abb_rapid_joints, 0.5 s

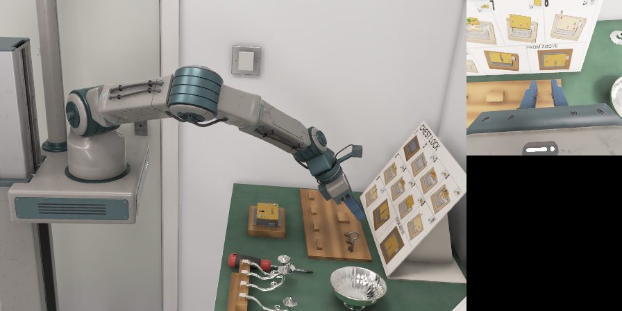R joints 51 68 61 99 67 -37 71, 720 -107 117, 63 -4 -78, -5 -100 1, 26. Torso joints 578. Base. Camera 328 -1328 779, 6 92 -39, 100 -4 4
MoveAbsJ [50.8,67.7,61.0,99.4,66.7,-36.5,70.6], vmax, fine, tool0;
g_MoveTo 26.1;
Set_torso [578.4];
Set_base [0.0,0.0,0.0];

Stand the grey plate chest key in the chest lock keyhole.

MoveAbsJ [53.1,69.2,63.6,98.8,71.1,-40.6,65.9], vmax, fine, tool0;
